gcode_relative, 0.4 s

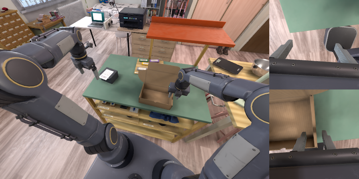R 487 -46 101, 10 2 -99, 17 -99 0, 40. L 315 470 241, 0 0 -100, 0 -100 0, 110. Base. Camera 40 34 650, 56 27 -79, 43 -90 0

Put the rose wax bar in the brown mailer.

T1 G91 G1 X-0.4 Y-0.8 Z-24.2
